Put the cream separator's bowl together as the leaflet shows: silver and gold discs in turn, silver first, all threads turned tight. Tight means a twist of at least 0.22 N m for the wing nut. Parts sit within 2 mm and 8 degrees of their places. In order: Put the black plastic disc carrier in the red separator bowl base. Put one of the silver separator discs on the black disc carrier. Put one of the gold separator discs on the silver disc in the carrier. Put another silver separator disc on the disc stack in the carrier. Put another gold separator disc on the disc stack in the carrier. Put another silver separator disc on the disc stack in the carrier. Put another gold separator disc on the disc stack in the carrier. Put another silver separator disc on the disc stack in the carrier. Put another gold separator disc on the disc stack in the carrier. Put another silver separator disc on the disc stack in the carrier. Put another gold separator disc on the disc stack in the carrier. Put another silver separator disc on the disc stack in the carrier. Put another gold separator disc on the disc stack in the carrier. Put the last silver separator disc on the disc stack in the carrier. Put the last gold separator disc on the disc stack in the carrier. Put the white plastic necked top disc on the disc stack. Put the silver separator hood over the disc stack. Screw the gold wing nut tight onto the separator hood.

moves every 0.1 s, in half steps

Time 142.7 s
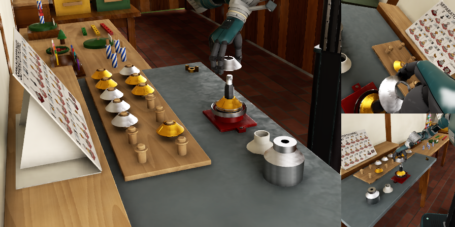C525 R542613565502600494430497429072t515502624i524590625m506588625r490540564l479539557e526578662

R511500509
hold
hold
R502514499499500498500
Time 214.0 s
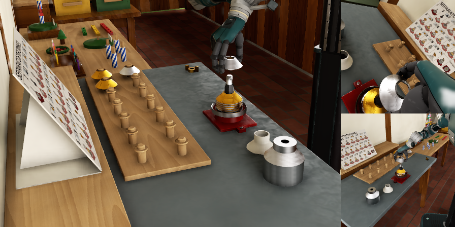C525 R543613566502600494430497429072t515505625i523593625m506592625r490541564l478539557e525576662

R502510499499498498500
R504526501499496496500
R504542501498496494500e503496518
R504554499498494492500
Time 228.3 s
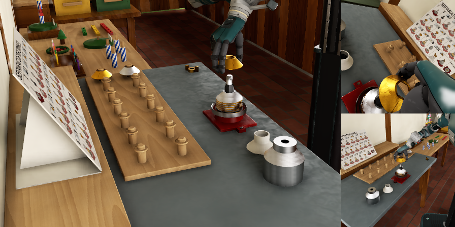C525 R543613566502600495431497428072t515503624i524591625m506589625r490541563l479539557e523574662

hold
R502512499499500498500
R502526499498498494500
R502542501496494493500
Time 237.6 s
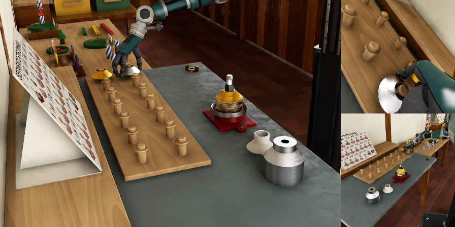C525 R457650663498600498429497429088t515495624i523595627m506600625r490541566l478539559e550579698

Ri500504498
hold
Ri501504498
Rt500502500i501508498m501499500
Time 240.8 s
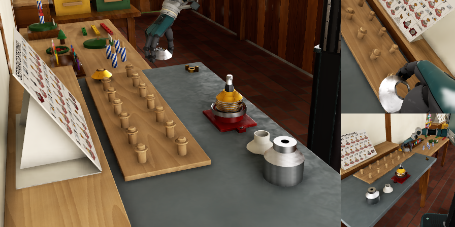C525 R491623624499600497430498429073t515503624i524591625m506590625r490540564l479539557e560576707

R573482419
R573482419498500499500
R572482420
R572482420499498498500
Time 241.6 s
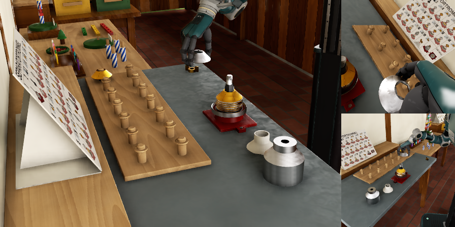C525 R522615589501600495430497429073t515503624i524591625m506590625r490540564l479539557e557593687

R573486419499498498500
R573490419
R570492422
R566494429
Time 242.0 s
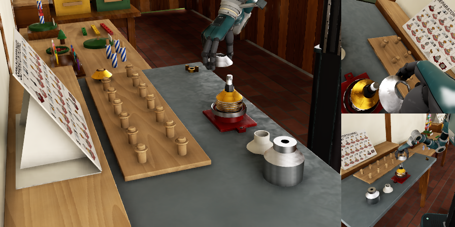C525 R537613572501600495431498428073t515503624i524591625m506590625r490540564l479539557e558602668

R549496447
R532498467
R514498485
R507500496
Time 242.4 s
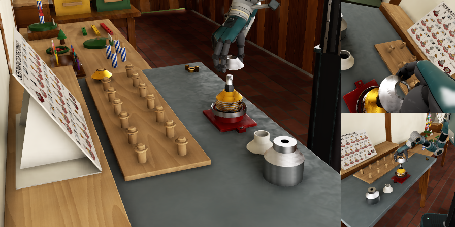C525 R543612566502600495431498428073t515503624i524591625m506590625r490540564l479539557e561605659

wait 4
R502500501
hold
hold
hold
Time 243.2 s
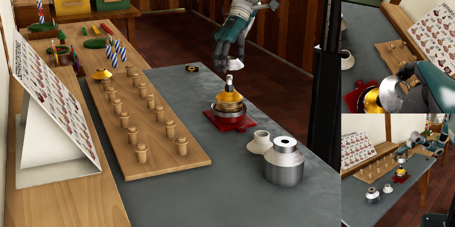C525 R543613566502600495431498428073t515503624i524591625m506590625r490540564l479539557e561605659

R502512499498500499500
R500526500496500495500
R499542502493500492500
R499554502493500490500
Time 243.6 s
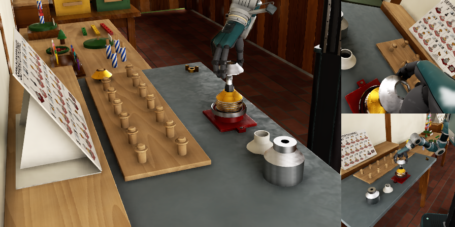C525 R543618566506600493431498428073t515503624i524591625m506590625r490540564l479539557e563605663

R499562502494500494500
R502560499
R504546499500500500500
R504530499
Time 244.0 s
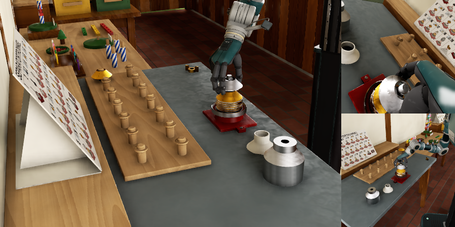C525 R542629566509599490431499428073t515503624i524591625m506590625r490540564l479539557e567606668

R502520501
R502518501
R502518501
R502516501
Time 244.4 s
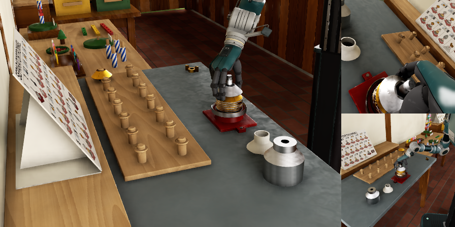C525 R542635566509599490431499428073t515503624i524591625m506590625r490540564l479539557e568606669

R502510499
hold
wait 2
Rt500501500i500499500m500499500
Rt500501500i500501500m500499500
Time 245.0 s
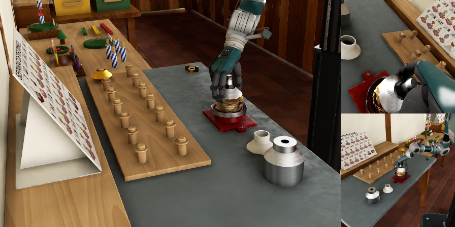C525 R542636566509599490431499428074t515502624i524591625m506591625r490540564l479539557e568606669

Rt500499500m500501500
Rt500498500i500502500m500502500
Rt500497500i500503500m500503500
Rt500497500i500503500m500503500
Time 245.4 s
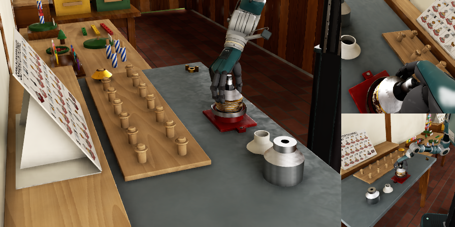C525 R542636566509599490431499428079t515500624i524594625m506593625r490540564l479539557e568606669

Rt500492500i500508500m500508500r500500501l500500501
Rt500488499i500511499m500513500r500500502
Rm500511500l500500502
Rm500506500
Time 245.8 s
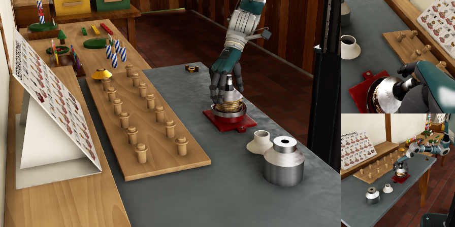C525 R542636566509599490431499428096t515488623i524605624m507606625r490540565l479539559e568606669

Rr500500501
hold
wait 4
R502490501
R502476499
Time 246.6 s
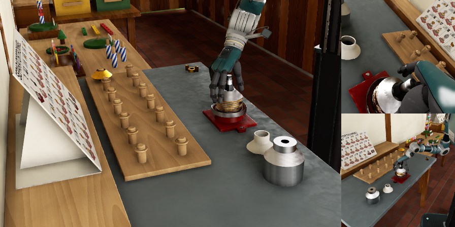C525 R542635566509599490430499428096t515488623i524605624m507606625r490540566l479539559e568606669

R504454499500504500500
R504428499501506502500
R492414507502508501500
R470416524502510501500
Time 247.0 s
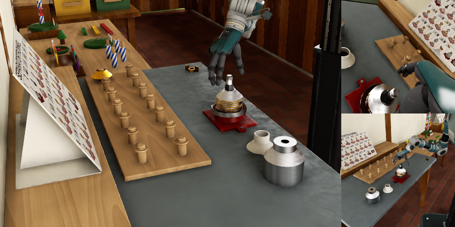C525 R541619567508599491427499432096t515488623i524605624m507606625r490540566l479539559e565606665

R446438544502510501500
R430470559502508501500
R422494566502508501500
R421504568503508503500
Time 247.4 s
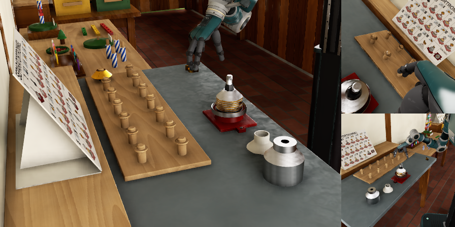C525 R525614580506599492423499437096t515488623i524605624m507606625r490540566l479539559e559601671

R422508566501510504500
R422512566501510502500
R420514566502508501500
R420514566503508503500
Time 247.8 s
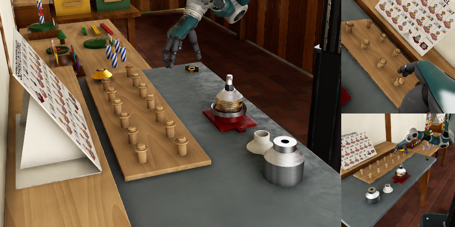C525 R506617594504600493419499442096t515488623i524605624m507606625r490540566l479539559e557595683

R420514566501510504500
R422514566501510504500
R422514566503508503500
R422512566502508501500
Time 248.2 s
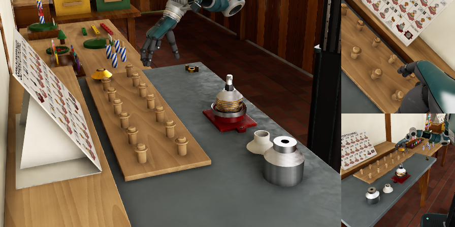C525 R489621609502600494415499447096t515488623i524605624m507606625r490540566l479539559e555590690

R422514566502508501500
R420514566501510504500
R422512566501510504500
R422512568503508503500
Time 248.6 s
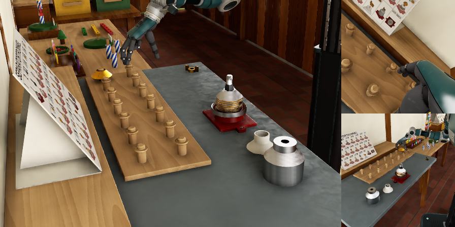C525 R473624621501600495412499452096t515488623i524605624m507606625r490540566l479539559e552586693

R422512566503508503500
R420512566501510502500
R422512568501510502500
R422512568503508503500
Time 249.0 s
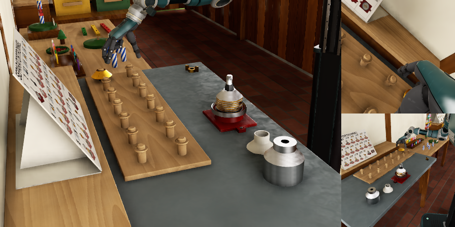C525 R453628637500600496409498459096t515488623i524605624m507606625r490540566l479539559e546582692

R422512568503508503500
R422512568503510503500
R427520562503510503500
R437532555503510503500
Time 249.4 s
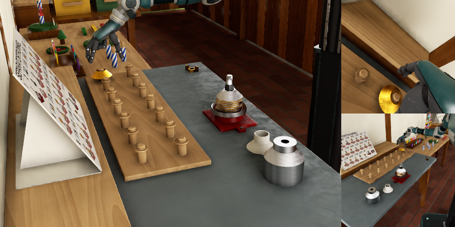C525 R435632651499600498407498465096t515488623i524605624m507606625r490540566l479539559e538578687

R458540540501508504500
R482536518
R499526504502502501500
hold
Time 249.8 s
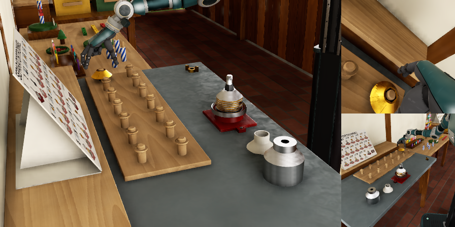C525 R431639655498600499405498467096t515488623i524605624m507606625r490540566l479539559e534578682

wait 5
R504496499
hold
hold
R504524499t500505501i500493501m500495500
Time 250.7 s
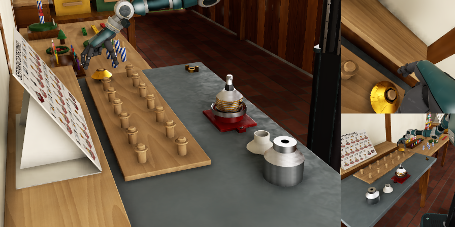C525 R431639655497600499405497467096t515488623i524605624m507606625r490540566l479539559e534578681

R502552499
R504556499t500507501m500495500
R504540499499500502500t500503501m500499500
R504518501t500504501i500499500m500499500r500500499l500500499
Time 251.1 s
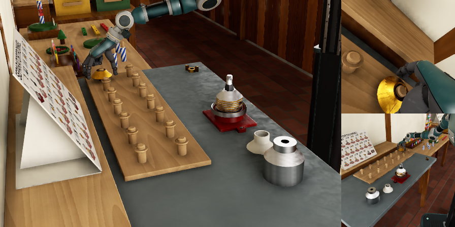C525 R430649655497600499406497467091t515494624i524598625m506601625r490540566l479539559e533580676

R506504500t500501500m500498500r500499500l500500501
Rt500502500m500499500r500500499l501500500
Rt500501500i500499500m500499500r500500499l500500499
Rt500502500i500497500m500497500r500500501l501500500
Rt500504500i500495500m500492500r500500501l500500501
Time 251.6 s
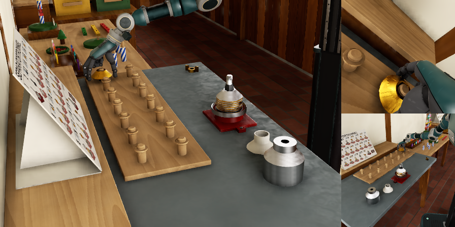C525 R430651655497600498406496467087t515496625i524597625m506600625r490540565l479539559e533581675

Ri500495500m500495500l500500501
Rt500504500i500495500m500495500
Rt500504500m500495500
hold
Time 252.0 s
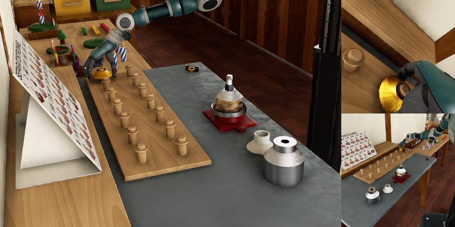C525 R430651655497600498406496467076t515501625i524591625m506593625r490540566l479539560e533581675

Rt500501500m500499500
Rm500501500r500500498l500500499
Rt500502500i500497500m500501500l500500498
Rt500502500
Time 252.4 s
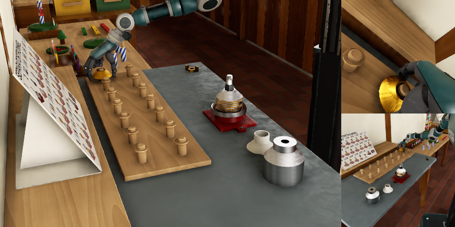C525 R430651655497600498406496467074t515502625i524591625m506591625r490540565l478539559e533581675

Rm500499500
Rr500501499
R504496499l501501499
hold
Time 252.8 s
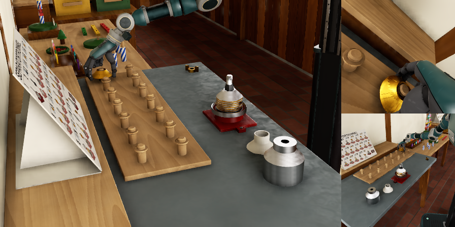C525 R430651654497600498406496467073t515502624i524590625m506591625r490541564l479539557e533581675

R504494501
R504482501500498500500
R504464499
R507436496500496500500
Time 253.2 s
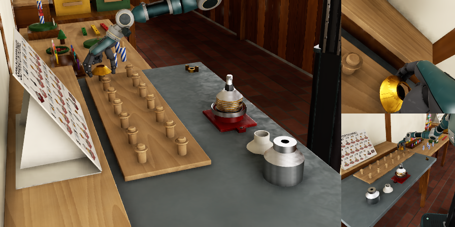C525 R430646654497600498406496466073t515502624i524590625m506591625r490541563l479540557e533580677

R514416491500492500500
R535418472500490500500
R561436452498490499500
R579458436498490499500
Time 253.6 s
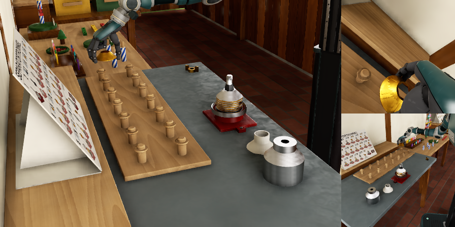C525 R439630648497600498408496460073t515502624i524590625m506591625r490541563l479540557e538578688

R586474432499490498500
R587484429499490498500
R585486430498490499500
R588486431498490499500
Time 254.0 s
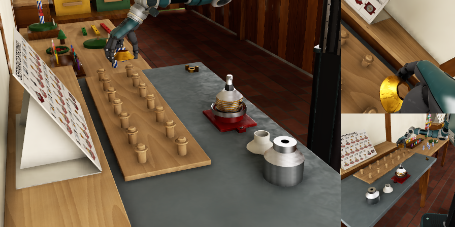C525 R458626633497600497412496453073t515502624i524590625m506591625r490541563l479540557e547581693

R588484431499490498500
R586482432499490498500
R586484432497490497500
R588484431498490499500
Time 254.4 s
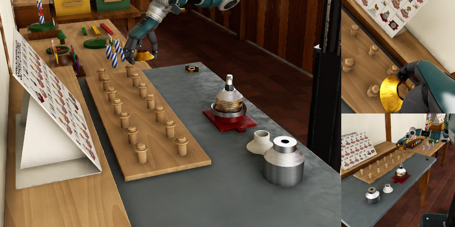C525 R476622618498600496415497447073t515502624i524590625m506591625r490541563l479540557e552585694

R588484431499492498500
R586484432499492498500
R586484432499490498500
R586484432499490498500
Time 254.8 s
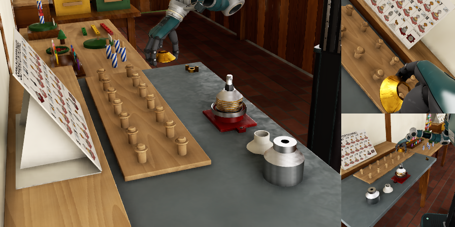C525 R495619604499600496419497442073t515502624i524590625m506591625r490541563l479540557e555589691

R586482432499490498500
R586484434498490499500
R586484434498490499500
R588484431499490498500
